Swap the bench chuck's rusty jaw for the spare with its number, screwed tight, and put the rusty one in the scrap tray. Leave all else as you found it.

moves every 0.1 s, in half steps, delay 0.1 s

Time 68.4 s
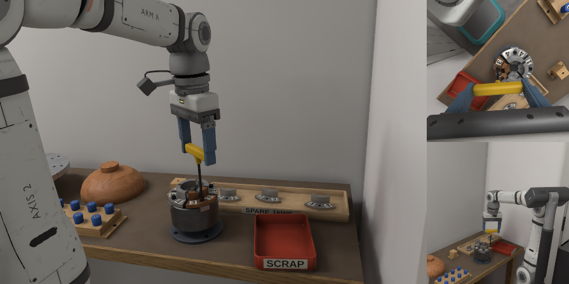C519 R487562409500600500440499580081e443490329

R500486500498504499500
R501488498498532499500
R500496500500554500500
R501500498500584500500
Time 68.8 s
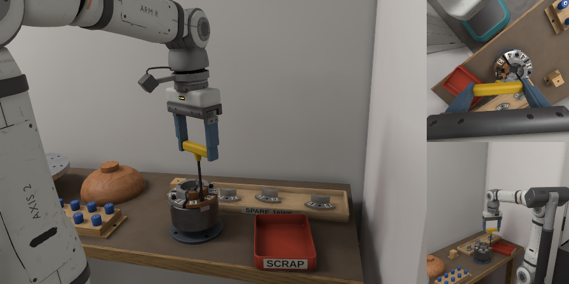C519 R487560409500600500441500580081e443490329

R501500498501608498500
R500498500500618497500
R498498499500620500500
R498500499500622500500
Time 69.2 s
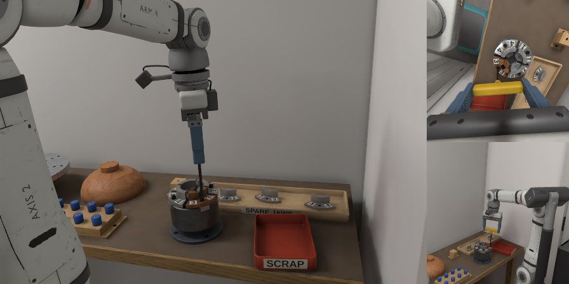C519 R487560409500600500502500600081e443490329

R500500497500622500500
R500500500498622499500
R500500500498622499500
R499500502500622500500
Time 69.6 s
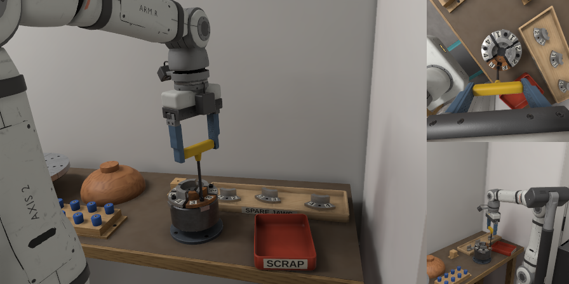C519 R487560409500600500584500554081e443490329

R498500499501620498500
R498500499501622498500
R497500500500622500500
R499500502500622500500
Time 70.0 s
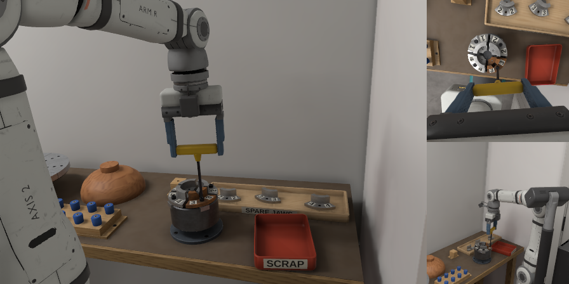C519 R486560409500600500596500471081e443490329

R500500503500622500500
R500500500500622500500
R500500500500622500500
R500500500498622499500
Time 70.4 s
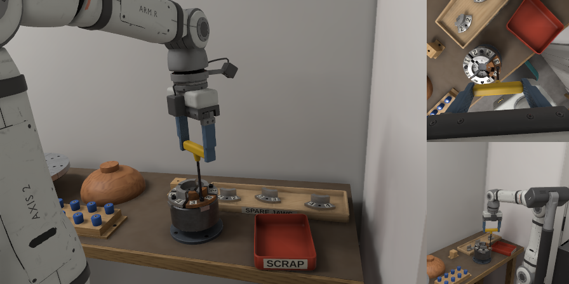C519 R486560409500600500549500413081e443490329

R500498503498622499500
R500498503501622498500
R500500500501622498500
R500500500501622498500
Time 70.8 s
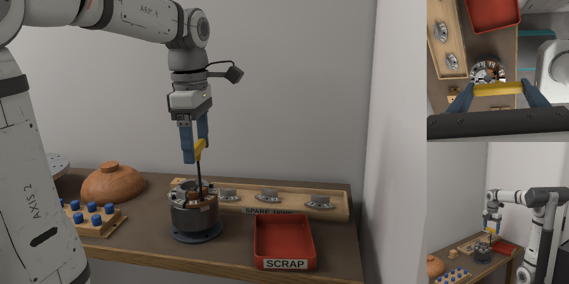C519 R486560410500600500455500411081e443490329

R502500501500618500500
R502500501500598500500
R500500500500572500500
R500502500498538499500
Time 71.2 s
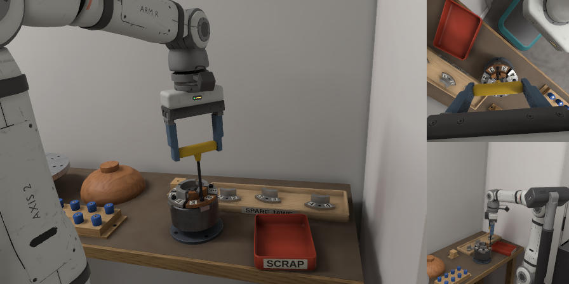C519 R487560410500600500408500461081e443490329

R500506500498514499500
R500508500
R500506500
R501504498
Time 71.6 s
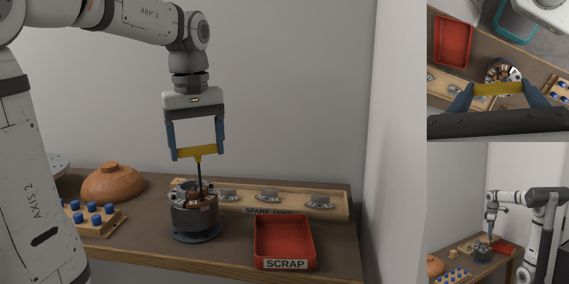C519 R487562410500600500403500478081e444490330

hold
hold
hold
R500500500500478500500
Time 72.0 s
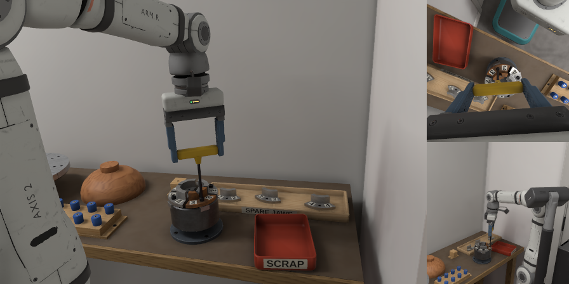C519 R487562410500600500403500478081e443490330

R498500499500452500500
R498500499500422500500
R498500499500400500500
R500500500499388502500
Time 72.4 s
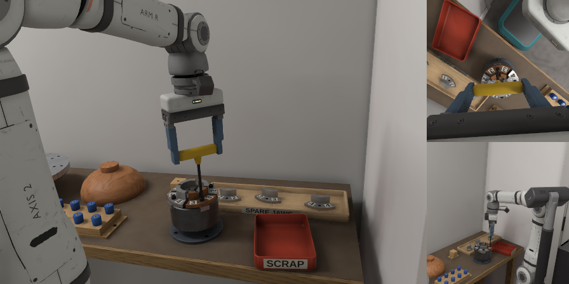C519 R486562409500600500414500449081e443490329

R500500500499386502500
R498500499499388502500
R498500499499388502500
R498500499499386502500
